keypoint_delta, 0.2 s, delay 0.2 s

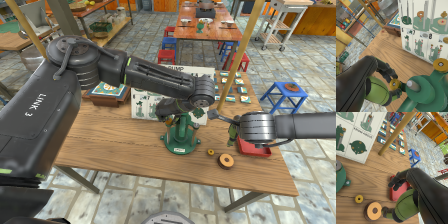R 236 458 289, 0 100 -1, 47 1 88, 46, tips 15 16 124, 23 77 126, 6 77 125, -10 40 66, -21 39 60. L 2 435 355, -1 100 2, 88 1 -48, 22, tips 18 -28 125, 24 -65 127, 5 -65 125, -10 -42 56, -22 -42 51. Base. Camera 630, 0 74 67, 100 0 0

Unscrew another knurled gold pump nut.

R500501500498500496502500504t500500500i500500500m500500500r500500499l499500499 L494502506523500466479499535t497520499i499482498m500483500r500501506l501502504 B500500500
